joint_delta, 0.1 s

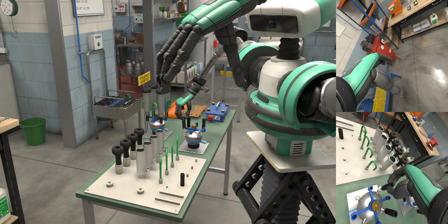R joints 3 113 -71 82 25 42 61, 224 -644 189, -2 0 -100, 95 30 -2, 10, tips 16 35 124, 24 59 125, 6 61 125, -10 43 56, -22 42 51. L joints 15 114 20 89 112 -87 7, 382 458 668, 0 1 -100, -100 0 0, 96, tips 15 12 123, 21 -106 124, 4 -106 125, -13 -107 122, -28 -104 102. Torso joints 386. Base. Camera 486 902 780, -11 -94 -34, -99 11 -1

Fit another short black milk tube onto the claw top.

R519493481497518506476490t501514495i499494498m500491496r500500500l501499501 L501500500500500500500500 B500500500
